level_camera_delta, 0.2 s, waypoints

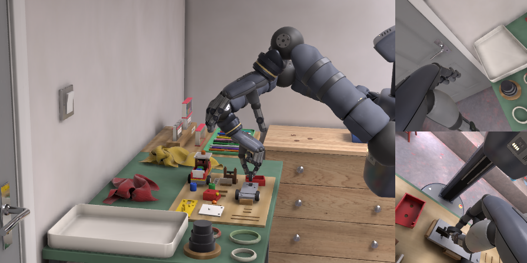R 179 616 1990, -1 100 -1, 98 0 -18, 0, tips 15 35 124, 16 57 126, 7 44 65, -10 41 59, -21 41 53. L 96 350 1472, 0 100 0, 100 0 -6, 96, tips 15 12 123, 21 -106 124, 4 -106 125, -13 -107 122, -28 -104 102. Camera 1550, 0 24 97, 100 -2 0

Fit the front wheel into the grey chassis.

R502509510500500500499t501507498i501494498m500500501r500500500l500499500 L500500500
